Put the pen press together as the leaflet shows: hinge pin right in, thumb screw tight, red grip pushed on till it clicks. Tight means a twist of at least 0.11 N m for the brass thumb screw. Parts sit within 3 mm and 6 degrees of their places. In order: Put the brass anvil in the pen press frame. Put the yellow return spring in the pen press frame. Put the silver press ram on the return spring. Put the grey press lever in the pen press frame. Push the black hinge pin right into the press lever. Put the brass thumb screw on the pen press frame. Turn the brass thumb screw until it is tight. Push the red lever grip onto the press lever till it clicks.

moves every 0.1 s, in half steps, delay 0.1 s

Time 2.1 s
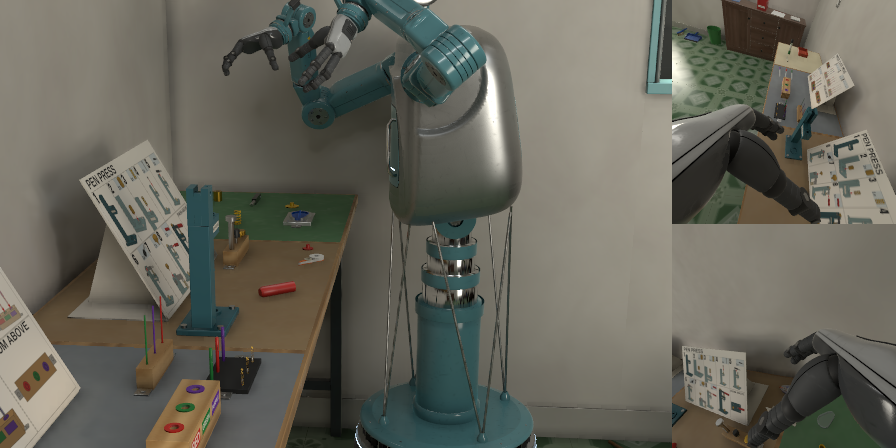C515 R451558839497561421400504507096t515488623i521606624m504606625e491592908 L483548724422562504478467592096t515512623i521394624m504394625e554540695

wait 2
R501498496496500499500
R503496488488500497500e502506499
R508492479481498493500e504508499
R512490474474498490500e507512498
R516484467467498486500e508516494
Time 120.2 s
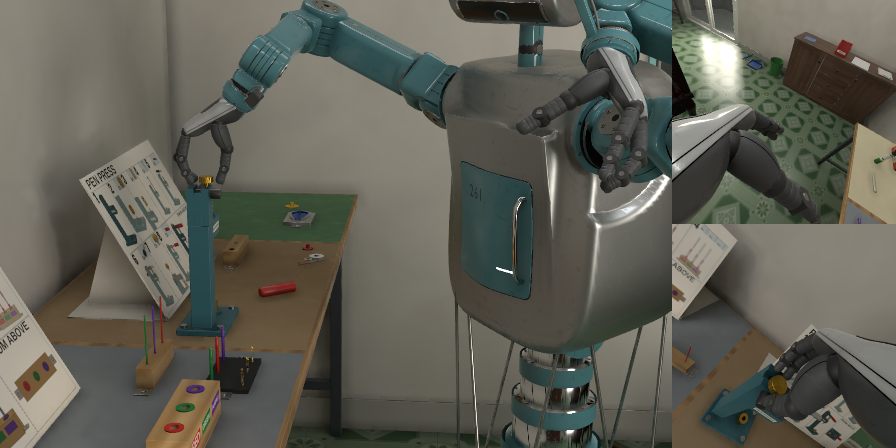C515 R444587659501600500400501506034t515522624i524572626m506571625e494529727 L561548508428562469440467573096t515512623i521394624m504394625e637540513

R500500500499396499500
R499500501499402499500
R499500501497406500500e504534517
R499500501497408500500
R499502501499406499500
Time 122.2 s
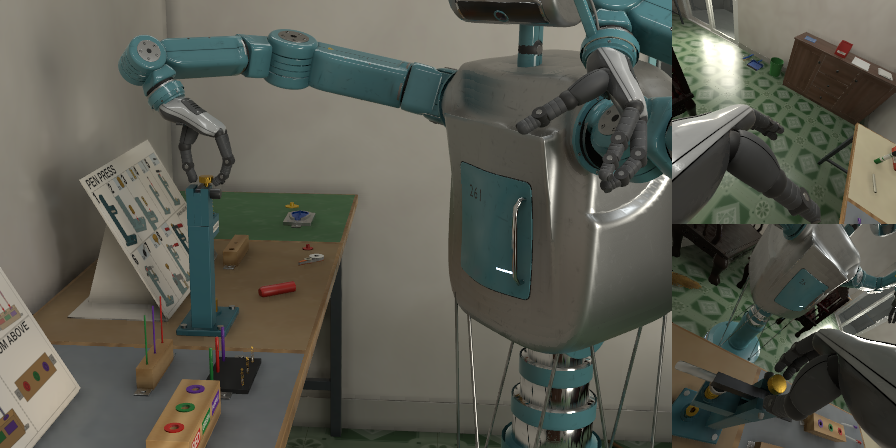C515 R444587659500600500594499465034t515522624i524571626m506571625e479541699 L561548508428562468440467573096t515512623i521394624m504394625e637540514

Rt500505500i500493500m500495500
Rt500504500i500493500m500495500
Rt500504500i500493499m500495500
Rt500501500i500499499m501495500
Rt500499500m501495500
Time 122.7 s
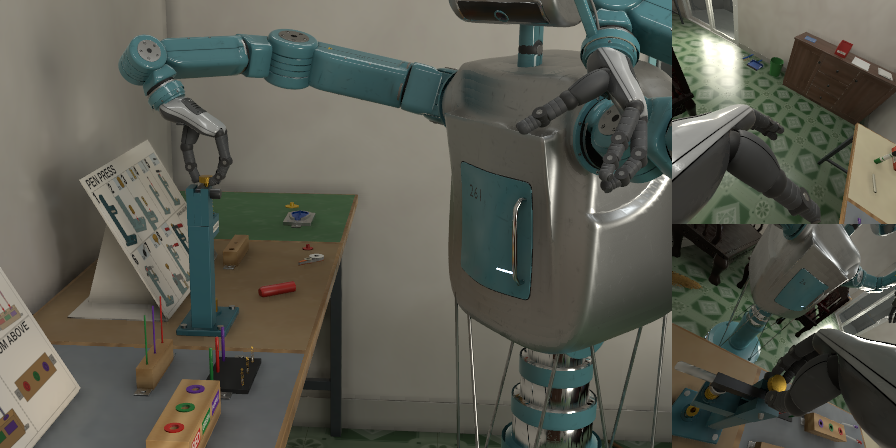C515 R444587659500600500593500465020t515528625i524562626m506564625e479541699 L561548508428562468440467573096t515512623i521394624m504394625e637540513

Rt500507498i499494498m500497498
Rt501516495i498489497m499494496
Rt502524492i498485496m499490495
Rt502521493i498487496
Rt502517495i498488497m500492497
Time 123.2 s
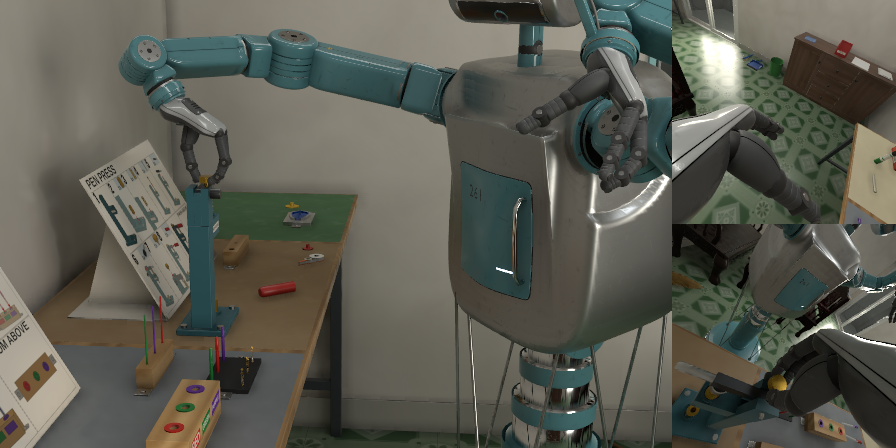C515 R444587659500600500593500464016t515530624i525561626m506562625e479541699 L561548508428562468440467573096t515512623i521394624m504394625e637540513

R499500501500532500500
R499500501501576501500
R499500501500604500500t502520494i497488496
R499500501500612500500t503522493i497486495m499490496
R499502501500616500500t504525491i497485494m499489495
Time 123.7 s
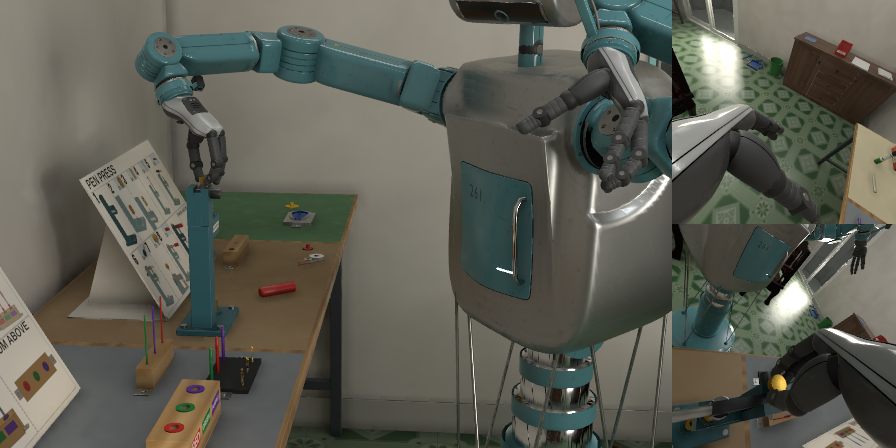C515 R444587659500600501562500422016t515530624i525561626m506562625e483540712 L561548508428562468440467573096t515512623i521394624m504394625e637540513

R499502501499616501500
R499500501499610501500
R499500501497604500500e552476559
R500500500497600500500
R500500500499594501500
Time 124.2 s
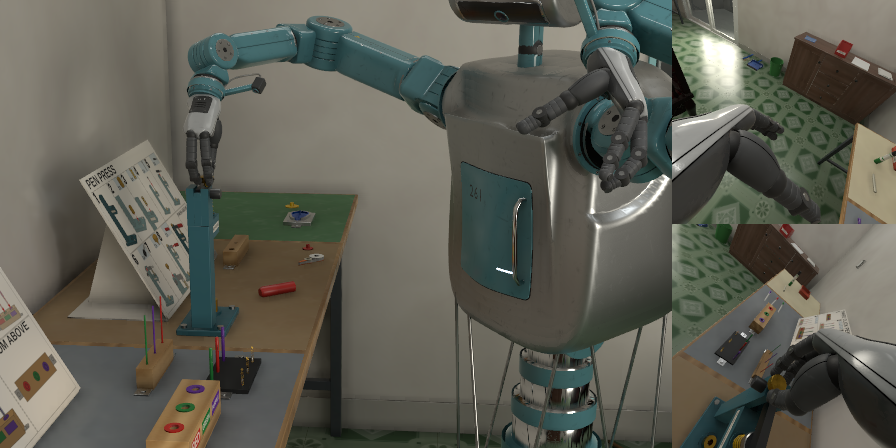C515 R444587659501600501470501405015t515530624i526560626m506561625e496536734 L561548508428562468440467573096t515512623i521394624m504394625e637540513

R500500500499588501500
R500500500500588500500e515452489
R500500500500588500500
R500500500500592500500
R500500500500600500500
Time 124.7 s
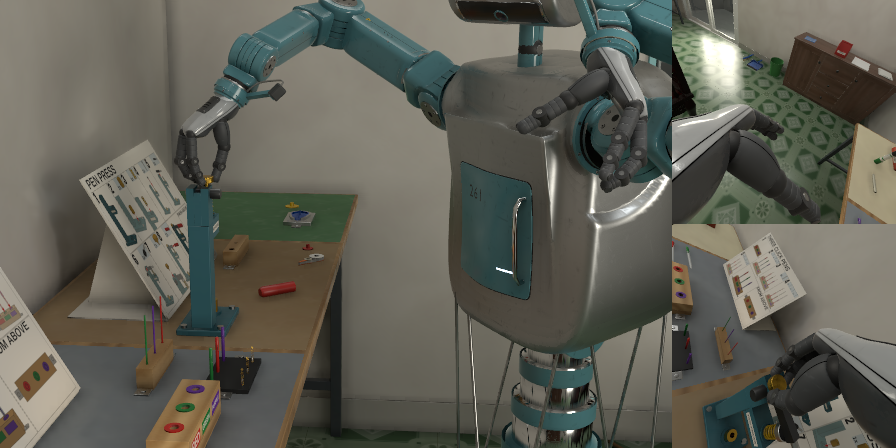C515 R444587659500600500411500455015t514530624i526560626m506561625e502525734 L561548508428562468440467573096t515512623i521394624m504394625e637540514

R500500500500610500500e478446415
R499500499500614500500t506525491e461478412
R499500499500614500500e447514419
R499500499500614500500e443536423
R499500499500614500500e451534420
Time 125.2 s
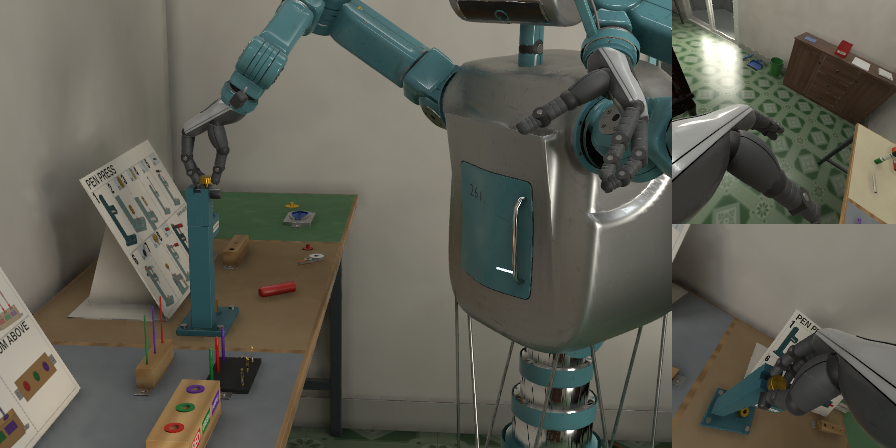C515 R444587659501600500408501540015t515530624i526560626m506560624e494516714 L561548508428562468439467573096t515512623i521394624m504394625e637540513

R499500499500614500500
R499500499500600500500e469530431
R500500500500560500500
R499500501500522500500
hold
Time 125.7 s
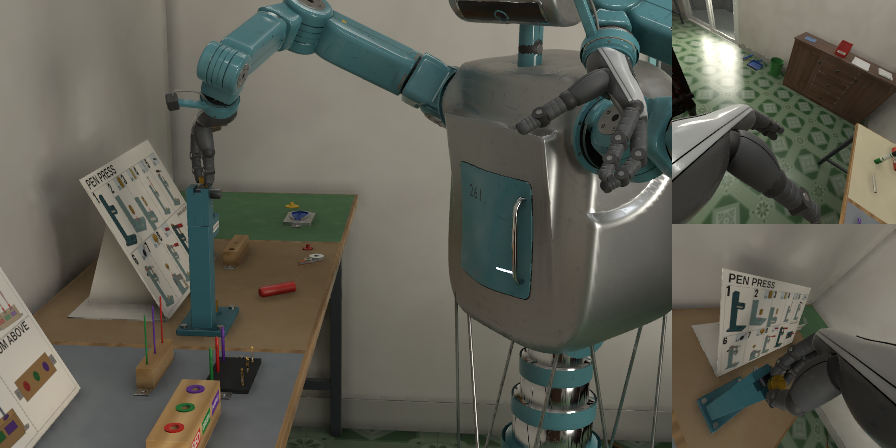C515 R444587659500600500471500596015t515530624i525560626m506560625e485524697 L561548508428562468440467573096t515512623i521394624m504394625e637540513

Rt505523492m500492497
Rt504518494i497489496m500494498
R497500500499498499500t502508498i498495499m500497499
R497500500499494499500t500499500i500501500m500500499
R499500499500484500500m500501500
R499500499500476500500t500499500i500502500m500502500
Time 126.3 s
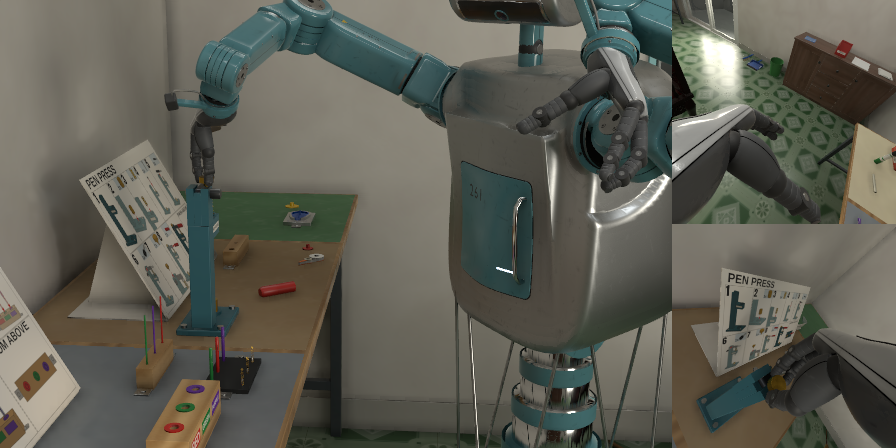C515 R444587659500600500470500595018t515528624i525561626m506561625e485524697 L561548508428562468440467573096t515512623i521394624m504394625e637540513

R500502500500450500500t500499500i500502500m500502500e507500539
R500502500500418500500t500497500i500504500m500504500
R500500500499396499500t500492500i500509500m500509500
R501498501499390499500t500494499i499508499
R501500501497390500500t500497500m501505501e531532602
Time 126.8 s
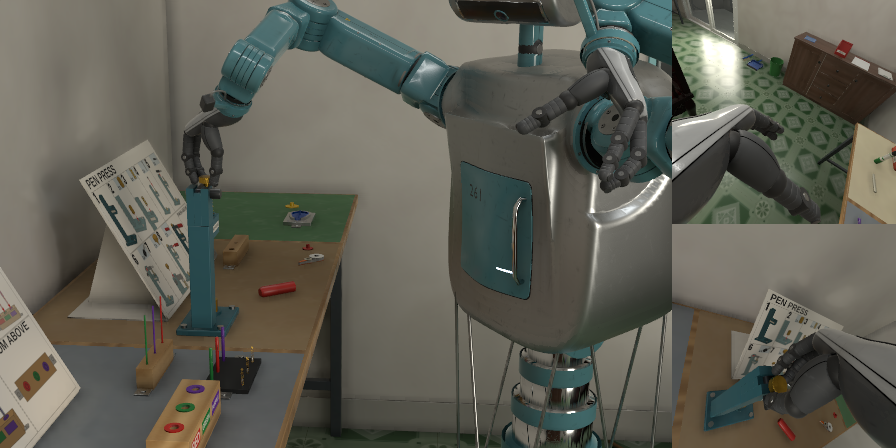C515 R444587659500600500424500565027t515524625i525566626m506567625e488523710 L561548508428562468440467573096t515512623i521394624m504394625e637540513

R500502500499392501500t500501500i499502500m501501500
R500500500500392500500
R500500500499392499500
R501500501499394499500e528550561
R499500501497400500500
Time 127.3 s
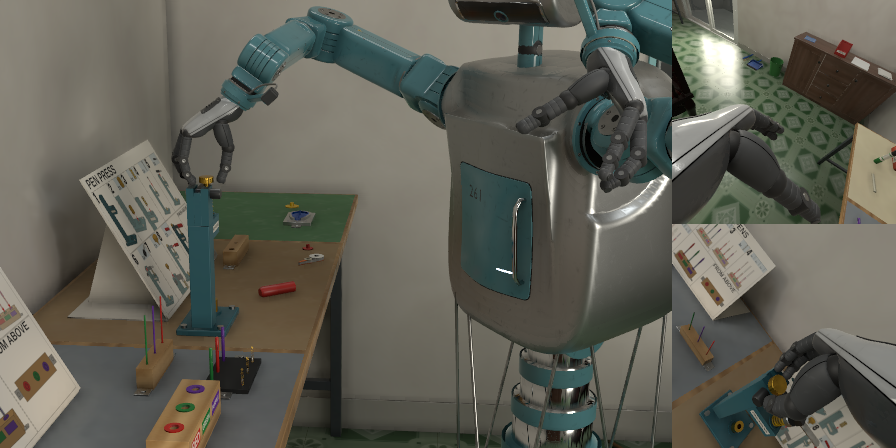C515 R444587659500600501401500483035t515522624i524572626m507571625e497533733 L561548508428562469440467573096t515512623i521394624m504394625e637540513

R499500501497404500500
R497500500499408499500
R497500500499408499500e481518485
R497500500500404500500
R500502500500398500500
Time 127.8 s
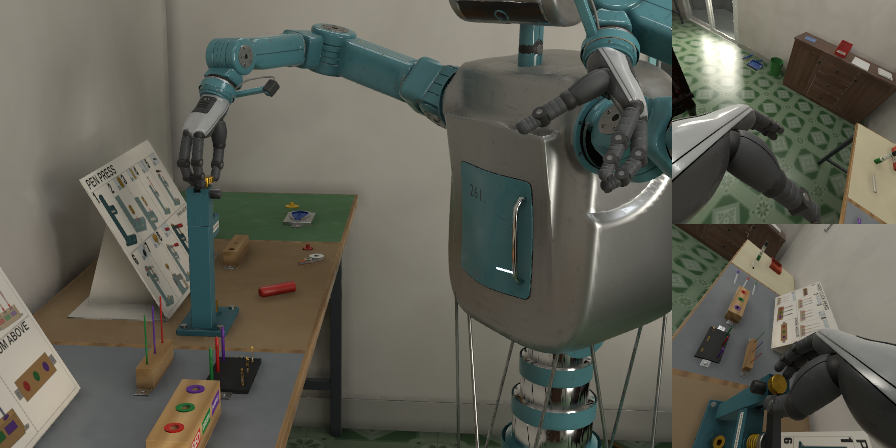C515 R444587659501600500457501410034t515522624i524572626m507571625e498540737 L561548508428562468440467573096t515512623i521394624m504394625e637540513

R501500499500394500500
R501498499497390500500
R499498499500390500500
R499500499500390500500
R501502499500390500500
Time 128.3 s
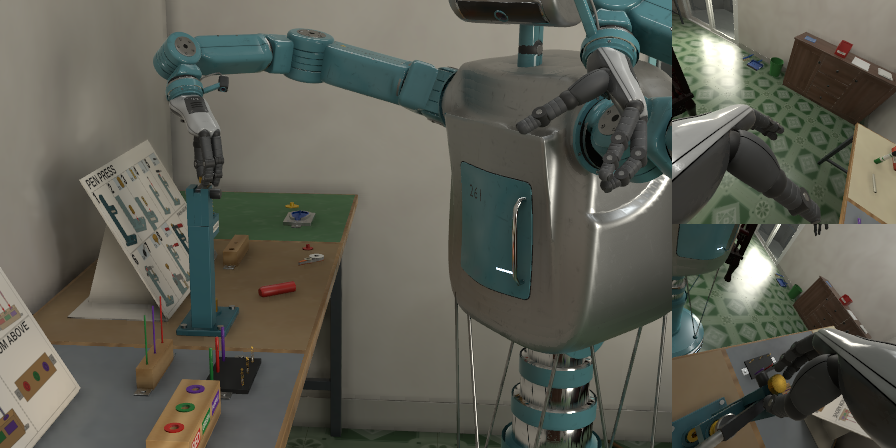C515 R444587659500600499539499408034t515522624i524572626m507571625e486541720 L561548508428562468440467573096t515512623i521394624m504394625e637540513

R503502500501394501500e470492388
R500500500503428500500
R500498500503470500500
hold
hold
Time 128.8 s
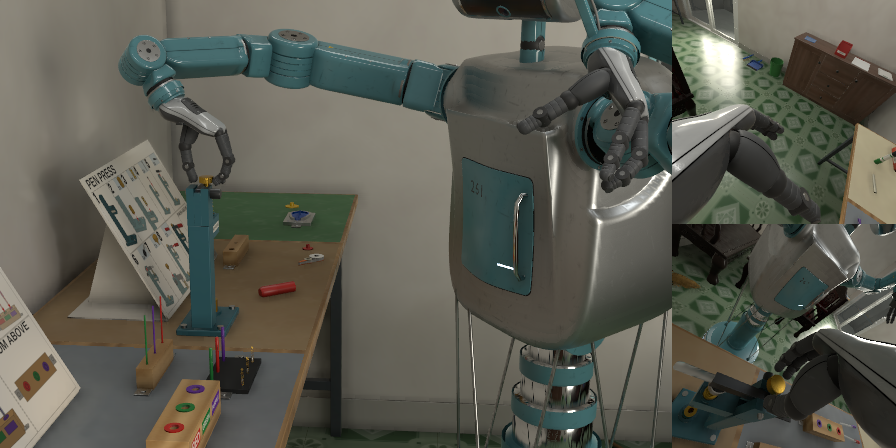C515 R444587659501600499594499465034t515522624i524572626m507571625e480541699 L561548508428562468440467573096t515512623i521394624m504394625e637540513

hold
Rt500505500i500494500m500495500
hold
Rt500505500i500494500
Rt500504500i500493500m500495500
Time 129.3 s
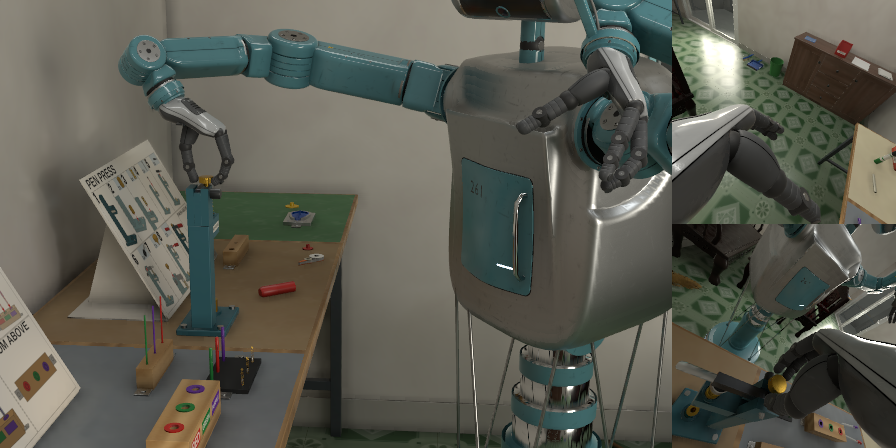C515 R444587659501600500594499465027t515526624i524567626m507568625e480540699 L561548508428562468440467573096t515512623i521394624m504394625e637540513

Rt500504500i500494500
Rt500504500i500493499m500495500
Ri499496499m500499500
Rt501512496i498492497m499495497
Rt502522492i497488496m499491496
Rt503525490i497486495m499489495
R500500500500520500500
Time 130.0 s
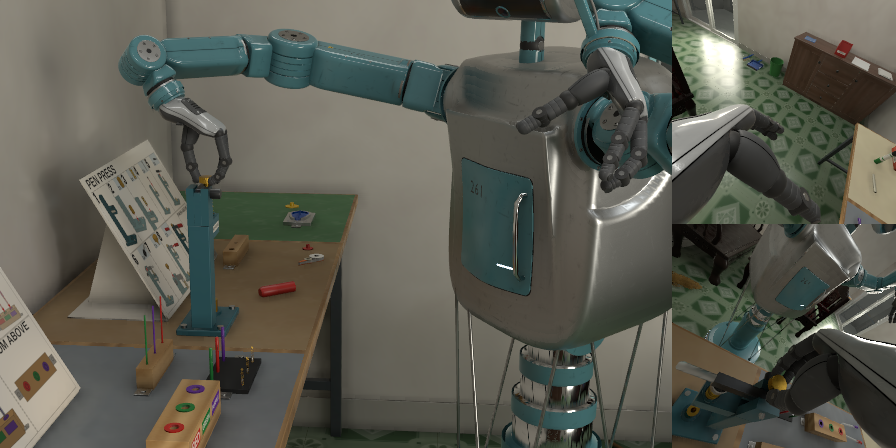C515 R444587659501600500594499465017t515531624i524562626m506563625e480540699 L561548508428562468440467573096t515512623i521394624m504394625e637540513

R500500500501562501500t503522492
R500500500501598501500t502516495i498488496m500493497
R500500500500612500500t502518494m500492497
R500500500497614500500t502521493i498486496m500491497
R499500501499614501500t502523492i497485495m500490496
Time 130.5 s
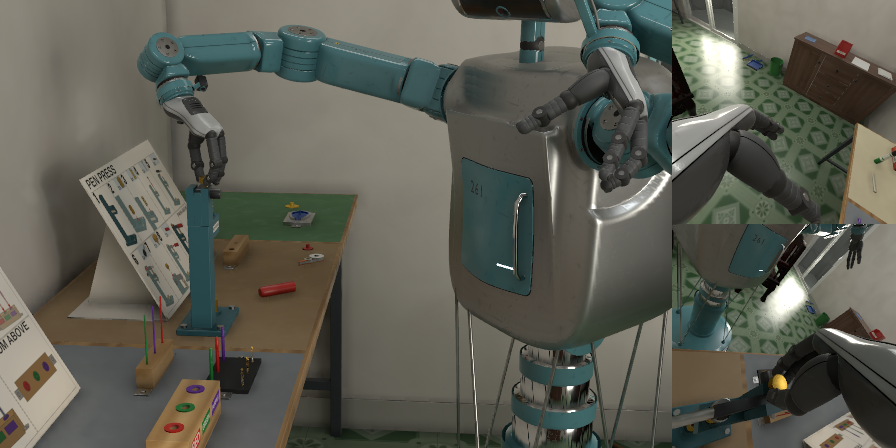C515 R444587659500600501558501419016t515531624i524562626m506562624e485539716 L561548508428562468440467573096t515512623i521394624m504394625e637540513

R499500501499612501500t503524491m500489496
R497500500499606501500
R497500500499600501500
R497500500500594500500
R499500501499590499500
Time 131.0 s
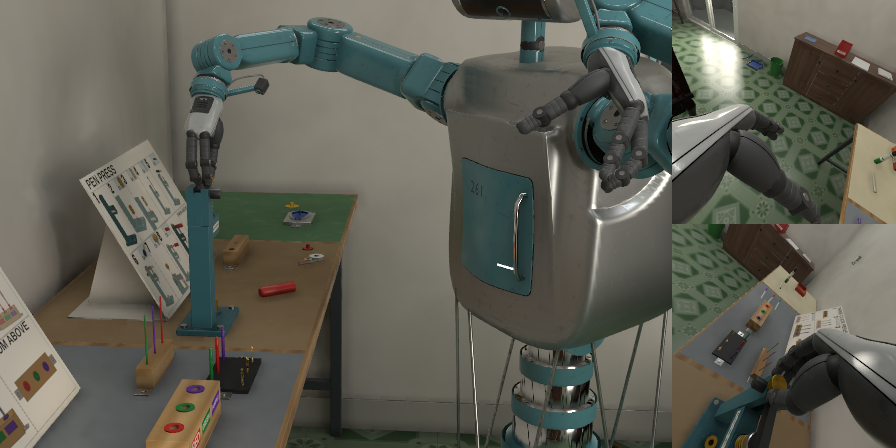C515 R444587659500600501466501406016t515531624i524561626m506562625e497536736 L561548508428562468440467573096t515512623i521394624m504394625e637540513

R499502501499588499500
R500502500500590500500
R500500500501592501500e491458465
R499500501500600500500
R497502500500610500500
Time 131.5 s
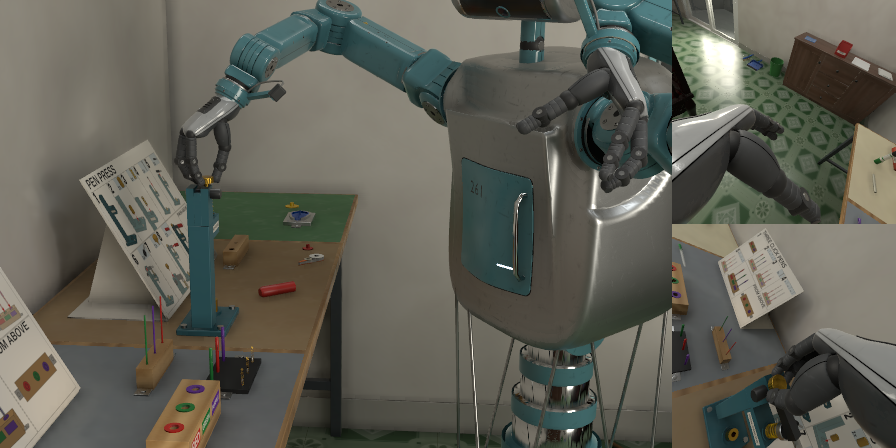C515 R444587659500600500409500458016t515531624i524561626m506562625e500527734 L561548508428562468440467573096t515512623i521394624m504394625e637540513

R497502500500614500500
R497500500500614500500e463468398
R497500500500614500500e451514411
R499500501500614500500e453528416
R499502501500614500500
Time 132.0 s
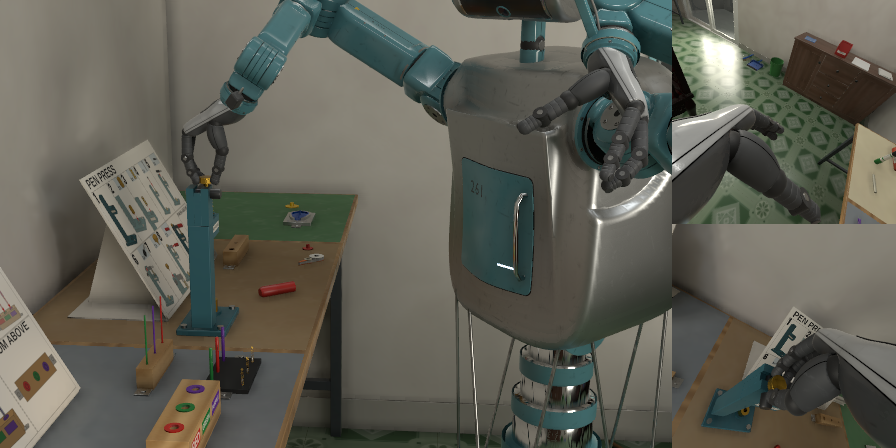C515 R444587659500600500416500554016t515530624i524561626m506561625e491518712 L561548508428562468439467573096t515512623i521394624m504394625e637540513

R500500500501608499500e471524422
R500500500501570499500t502526490m500491496
R500502500500528500500
R501500501
Rt503519494i498490496m499493497
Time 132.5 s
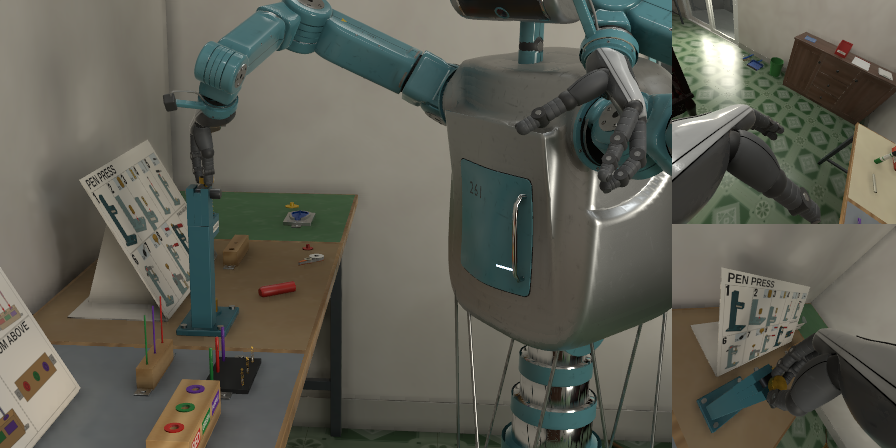C515 R444587659500600500472500596016t514530624i524561626m506562625e485523697 L561548508428562468440467573096t515512623i521394624m504394625e637540513

hold
R500500500499496499500t501510497i499495498m500496498
R500500500499494499500t499500500i500499500m501500500
R500500500500488500500t500499500i500501500m501501500
R500500500500478500500t500499500i500501500m500502500e501502517
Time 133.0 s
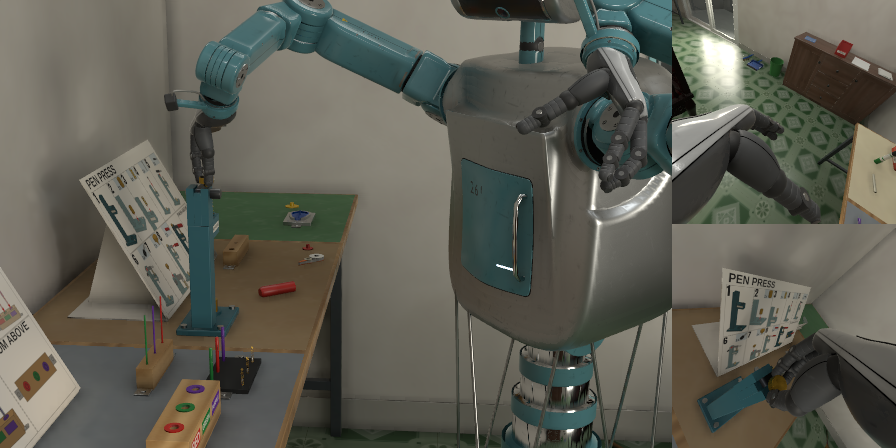C515 R444587659500600500470500595018t514529624i524562626m506562625e485523697 L561548508428562468440467573096t515512623i521394624m504394625e637540513

R500500500500456500500t500499500i500502500m500502500
R499500501500424500500t500498500i500502500m500502500
R500500500500400500500t500492500i500509500m500508500
R501500501499390499500t500492500m500506500e525518599
R501500501499390499500t501496500i500506500m500505500
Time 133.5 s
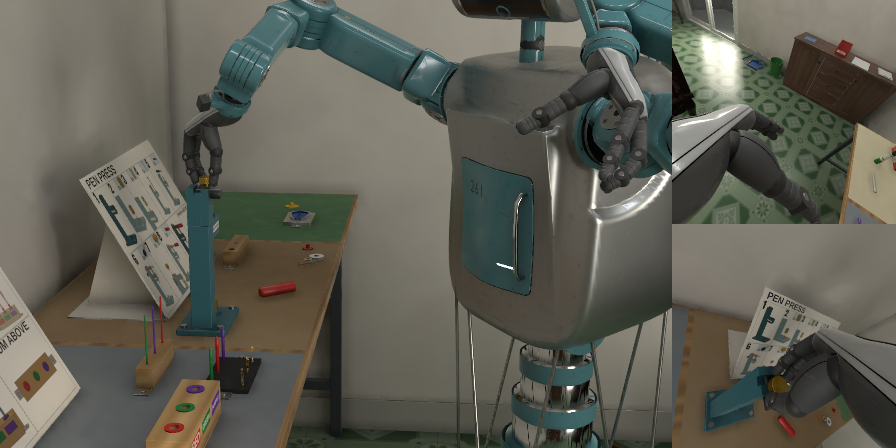C515 R444587659500600500427500568026t514525624i524566626m507567625e488523708 L561548508428562468440467573096t515512623i521394624m504394625e637540513

R500500500497392500500t501500500
R500500500497392500500
R500500500500390500500
R499500501500394500500t500501500
R499500501497400500500e520544543
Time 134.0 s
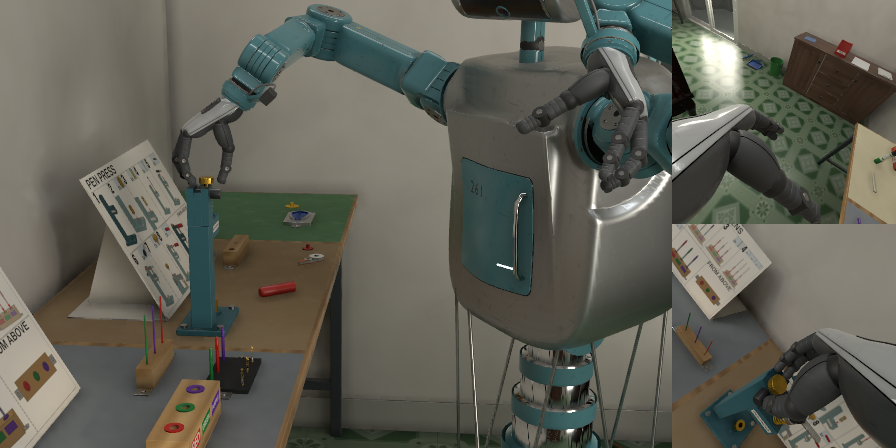C515 R445587659501600501403501477035t515522624i524572626m507571625e496532732 L561548508428562469440467573096t515512623i521394624m504394625e637540513

R499500501496404499500
R499500501499406499500
R497500500499408499500
R499500499497406500500
R499500499499402501500
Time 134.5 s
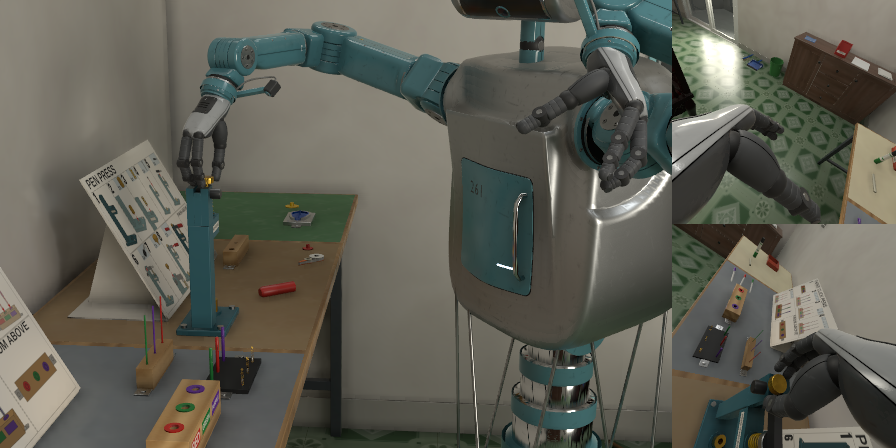C515 R444587659501600501454501411035t515522624i524572626m507572625e498539737 L561548508428562468440467573096t515512623i521394624m504394625e637540513

R500500500500398500500
R499500499500394500500
R499500499500390500500
R501500499500390500500
R501500499500390500500
